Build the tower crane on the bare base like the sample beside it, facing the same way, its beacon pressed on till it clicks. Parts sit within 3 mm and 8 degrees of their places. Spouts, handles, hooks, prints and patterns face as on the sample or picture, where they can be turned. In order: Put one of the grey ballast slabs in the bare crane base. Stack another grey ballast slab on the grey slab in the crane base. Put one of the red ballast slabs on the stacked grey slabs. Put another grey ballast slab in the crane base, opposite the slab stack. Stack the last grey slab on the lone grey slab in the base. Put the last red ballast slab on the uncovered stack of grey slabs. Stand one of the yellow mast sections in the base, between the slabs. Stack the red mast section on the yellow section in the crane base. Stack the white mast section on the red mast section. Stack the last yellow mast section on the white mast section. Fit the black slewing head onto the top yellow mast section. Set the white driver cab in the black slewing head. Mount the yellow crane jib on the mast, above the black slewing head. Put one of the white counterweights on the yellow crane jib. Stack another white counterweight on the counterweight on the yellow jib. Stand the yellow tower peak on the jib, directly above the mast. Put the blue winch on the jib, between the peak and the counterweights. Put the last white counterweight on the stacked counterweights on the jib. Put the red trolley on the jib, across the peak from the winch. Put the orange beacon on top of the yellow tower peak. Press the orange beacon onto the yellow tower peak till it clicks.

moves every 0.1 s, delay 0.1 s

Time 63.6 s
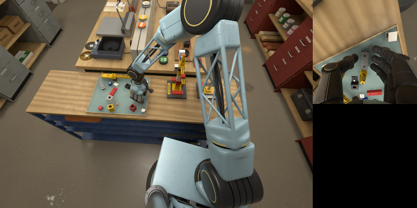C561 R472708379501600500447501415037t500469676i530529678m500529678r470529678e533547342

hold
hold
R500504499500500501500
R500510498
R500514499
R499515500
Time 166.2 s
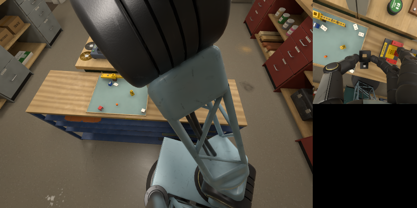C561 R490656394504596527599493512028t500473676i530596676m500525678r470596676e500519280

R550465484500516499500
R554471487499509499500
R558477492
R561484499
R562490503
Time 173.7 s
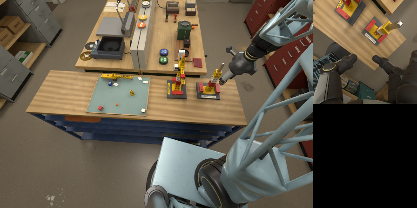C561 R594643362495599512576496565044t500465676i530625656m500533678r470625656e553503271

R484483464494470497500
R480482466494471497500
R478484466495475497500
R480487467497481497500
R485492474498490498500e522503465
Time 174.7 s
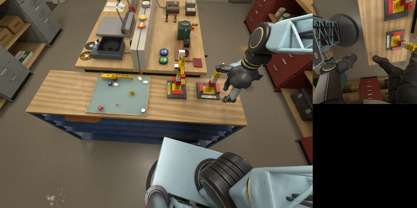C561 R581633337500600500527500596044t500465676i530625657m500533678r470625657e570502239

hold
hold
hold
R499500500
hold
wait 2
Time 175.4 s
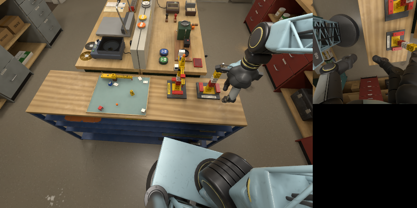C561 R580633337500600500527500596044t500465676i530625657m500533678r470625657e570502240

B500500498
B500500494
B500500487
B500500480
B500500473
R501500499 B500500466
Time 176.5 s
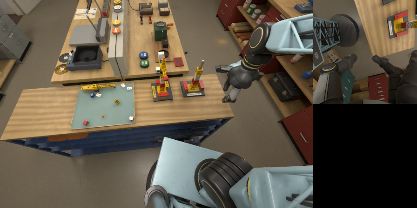C561 R581633336500600500527500596044t500465676i530625657m500533678r470625657e570502239

R501500500 B500500435
B500500431
B500500428
B500500426
B500500424
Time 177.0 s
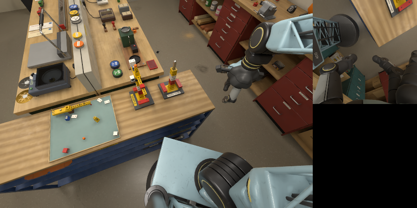C561 R581633337500600500527500596044t500465676i530625657m500533678r470625657e570502239

B500500422
B500500421
B500500421
B500500422
B500500423
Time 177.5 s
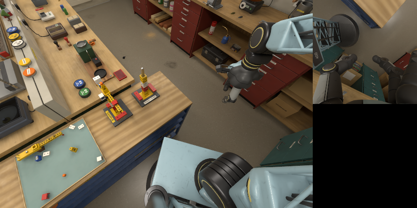C561 R581633337499600500527500596044t500465676i530625657m500533678r470625657e570502239

B500500424
B500500426
B500500429
B500500433
B500500437
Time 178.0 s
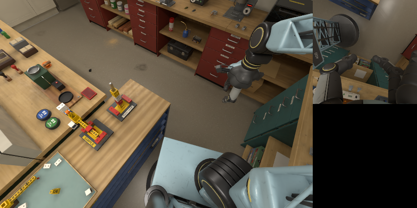C561 R581633337499600500527500596044t500465676i530625657m500533678r470625657e570502239

B500500441
B500500445
B500500451
B500500457
R499500500 B500500463
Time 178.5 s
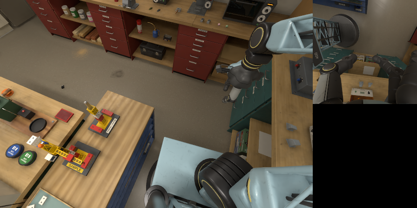C561 R581633337499600500527500596044t500465676i530625657m500533678r470625657e570502239

B500500469
B500500475
B500500482
R499500500 B500500489
hold
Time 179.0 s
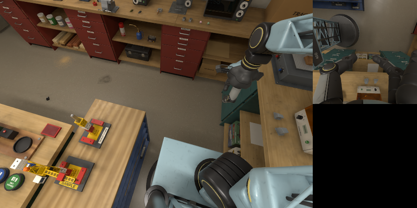C561 R580633337499600500527500596044t500465676i530625657m500533678r470625657e570502239

B504500499
B511500500
B519500500
B527500500
B534500500
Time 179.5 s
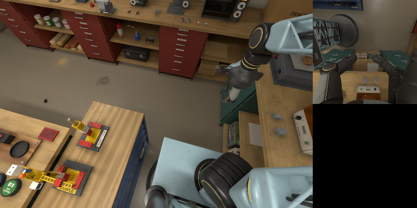C561 R580633337500600500527500596044t500465676i530625657m500533678r470625657e570502239

B540500500
B546500500
B553500500
B558500500
B562500500
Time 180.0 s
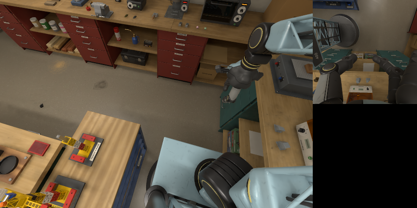C561 R580633337500600500527500596044t500465676i530625657m500533678r470625657e571502243

B565500500
B568500500
B570500500
B571500500
B570500500
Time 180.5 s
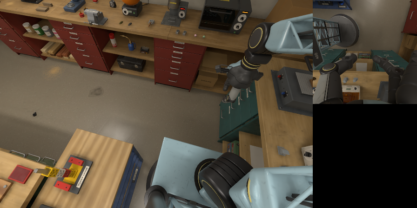C561 R580633337500600500527500596044t500465676i530625657m500533678r470625657e571502243

B570500500
R500500500 B568500500
B566500500
B562500500
B558500500
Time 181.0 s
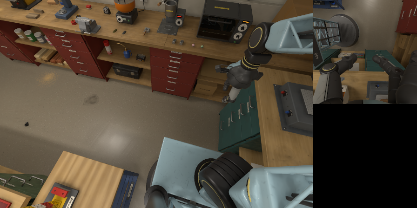C561 R580633337500600500527500596044t500465676i530625657m500533678r470625657e570502239

B553500499
B547500499
B541500500
B534500500
B527500500
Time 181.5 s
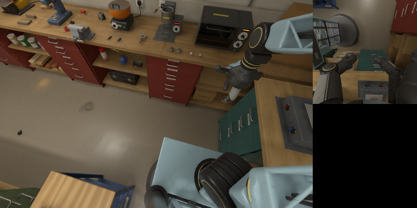C561 R580633337500600500527500596044t500465676i530625657m500533678r470625657e570502241

B520500500
B512500500
hold
hold
hold
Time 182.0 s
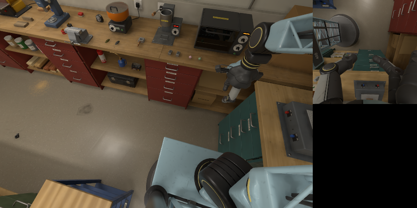C561 R580633337500600500527500596044t500465676i530625657m500533678r470625657e570502240

hold
hold
hold
hold
B502500503
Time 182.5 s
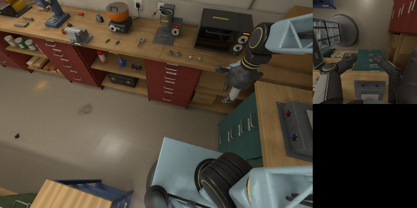C561 R580633337500600500527500596044t500465676i530625657m500533678r470625657e570502240

B506500509
B510500516
B513500522
B517500528
B520501534
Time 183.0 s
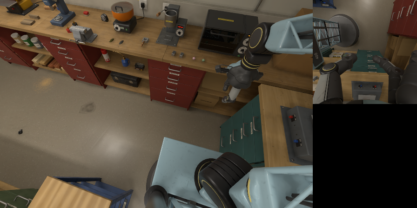C561 R580633337500600500527500596044t500465676i530625657m500533678r470625657e570502241

B524501539
R499500500 B527501543
B530501548
B533502554
R499500501 B536502559
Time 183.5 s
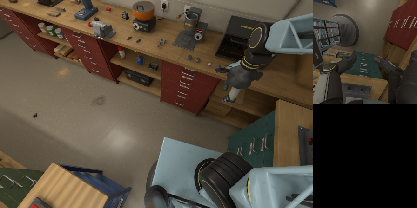C561 R580633337500600500527500596044t500465676i530625657m500533678r470625657e570502242

B538502562
B540503565
B543503569
B545503570
B546503573
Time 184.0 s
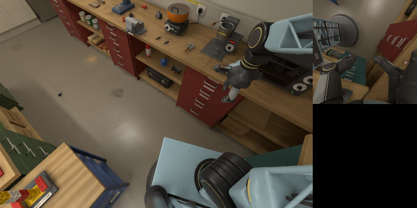C561 R580633337500600500527500596044t500465676i530625657m500533678r470625657e569502240

B547503576
B547504577
B548504579
B549504578
B549504577
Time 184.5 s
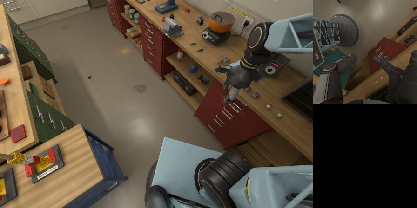C561 R580633337500600500527500596044t500465676i530625657m500533678r470625657e570502243

B548504578
B548504577
B547504575
B546504573
B545504571
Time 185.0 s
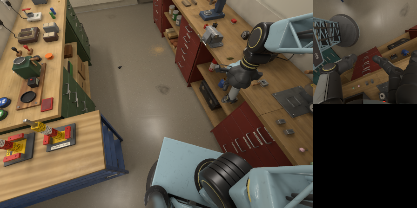C561 R580633337500600500527500596044t500465676i530625657m500533678r470625657e569502240

B543503568
B541503564
B538503562
B536503559
B533503553
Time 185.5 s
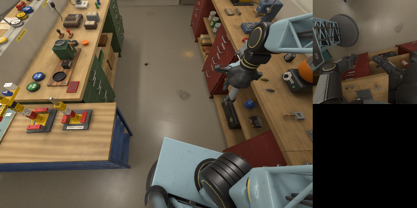C561 R580633337500600500527500596044t500465676i530625657m500533678r470625657e569502240

B531502547
B528502541
B524502537
R500500499 B521502531
B518501525
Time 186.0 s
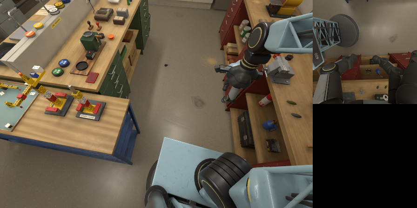C561 R580633337500600500527500596044t500465676i530625657m500533678r470625657e570502241

R501500500 B514501520
B510501515
B506501511
hold
R501500499 B502501503
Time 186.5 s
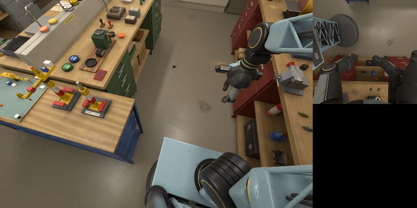C561 R580633337500600500527500596044t500465676i530625657m500533678r470625657e570502240

B505501503
B509501502
B513501499
B517501497
B521501495
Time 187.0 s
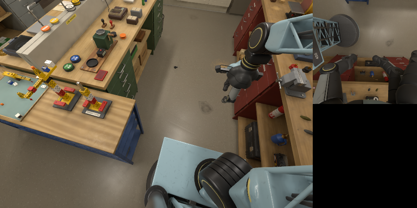C561 R580633337500600500527500596044t500465676i530625657m500533678r470625657e570502241

B526501493
B530500491
B533500489
B537500490
B540499491
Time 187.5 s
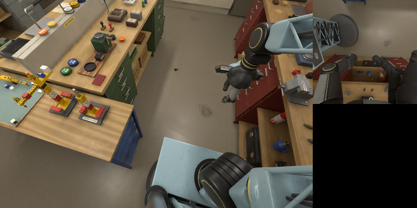C561 R580633337500600500527500596044t500465676i530625657m500533678r470625657e570502242

R500500501 B544499490
B547499492
B551499493
B554498494
B556498495
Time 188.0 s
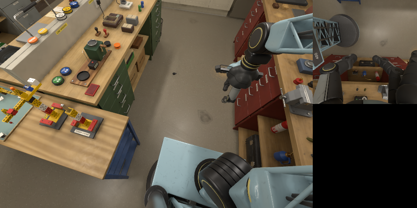C561 R580633337500600500527500596044t500465676i530625657m500533678r470625657e571502243

B559498498
B562498499
B564498500
B566498501
B568499503
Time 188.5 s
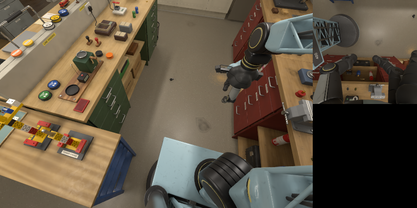C561 R580633337500600500527500596044t500465676i530625657m500533678r470625657e571502243

B569499504
B571499503
B573499502
B574499503
B574499503
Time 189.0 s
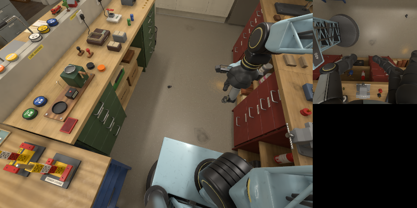C561 R580633337500600500527500596044t500465676i530625657m500533678r470625657e570502240

B574500503
B575500503
B575500501
B575499501
B575499501
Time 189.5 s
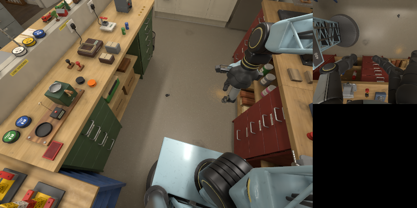C561 R580633337500600500527500596044t500465676i530625657m500533678r470625657e570502239

B574500502
B573500503
B573500501
B572500501
B570500501
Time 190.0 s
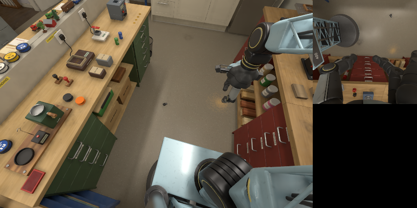C561 R580633337500600500527500596044t500465676i530625657m500533678r470625657e571502243

B567500501
B565500501
B564500502
B562500501
B559500501
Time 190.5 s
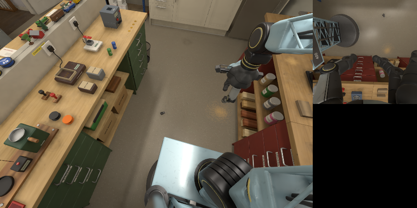C561 R580633337500600500527500596044t500465676i530625657m500533678r470625657e570502243

B556500501
B553500501
B551500501
B548500501
B544500501
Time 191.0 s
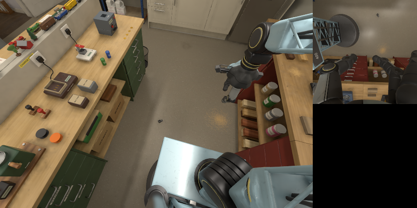C561 R580633337500600500527500596044t500465676i530625657m500533678r470625657e570502242

B540500500
B537500500
B533500500
B529500500
B525500500
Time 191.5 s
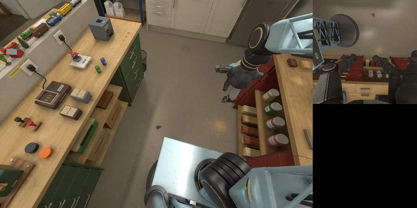C561 R580633337500600500527500596044t500465676i530625657m500533678r470625657e570502241

B521500500
B518500500
B514500500
B509500500
B505500499
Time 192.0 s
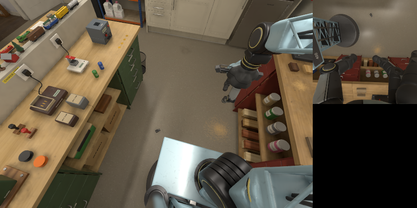C561 R580633337500600500527500596044t500465676i530625657m500533678r470625657e570502239

hold
hold
hold
B500500500
R500504500e500504500
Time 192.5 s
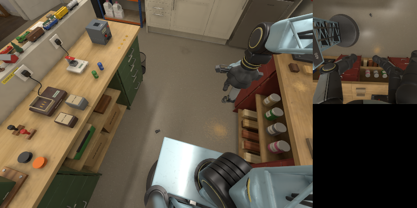C561 R580633337500600500527500596044t500465676i530625657m500533678r470625657e570502240

R500511500e500511500
R500518500e500518500
R500523500e499521502
R500526500e498521504
R500524500e498520503
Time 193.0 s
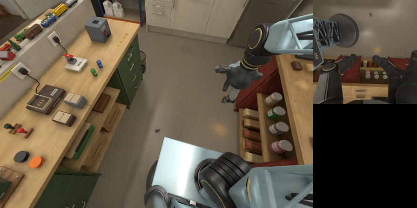C561 R580634337500600500527500596044t500465676i530625657m500533678r470625657e569503241

R500520500e500520500
R500519500e501520499
R500518500e501520498
R500519500e500520499
R501517500e501520498
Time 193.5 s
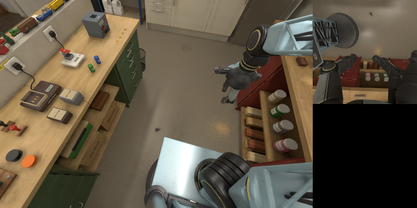C561 R580635337500600500527500596044t500465676i530625657m500533678r470625657e569502241

R500512500e503519495
R500504500
hold
R500500500
hold
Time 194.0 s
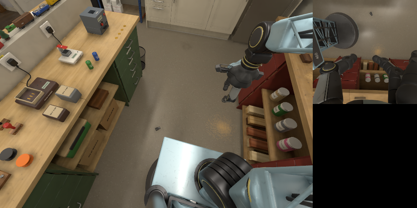C561 R580632337500600500527500596044t500465676i530625657m500533678r470625657e570502239

hold
R499503504m500499500
R497507508
R493515510
R489524510500499500500
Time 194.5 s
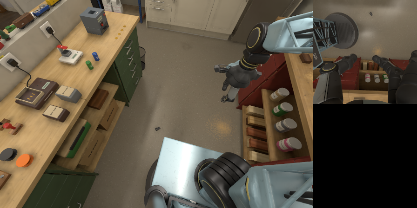C561 R580634338500600500527500596044t500465676i530625657m500532678r470625657e568501242

R484535512500498499500
R481542514500497498500
R480545514500495498500
R480545514500494497500
R479546513500493497500
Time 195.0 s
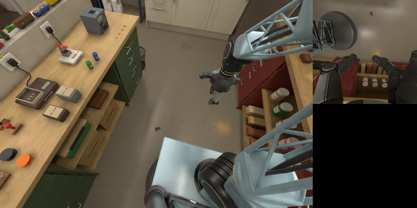C561 R570656346503600498521501598043t500465676i530625657m500532678r470625657e548503272

R478547513501492496500
R478547513501491496500
R477548514500491496500
R477549515501491496500
R477550514501490496500
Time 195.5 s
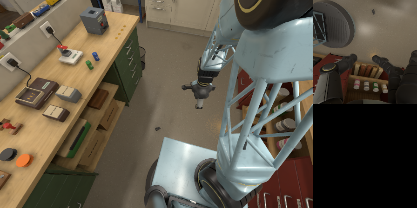C561 R558682353511599498506501600043t500465676i530625657m500532678r470625657e529516300

R477549512501490496500
R476550513501490496500
R476550512501490496500
R476550511502490496500
R476550512502490496500
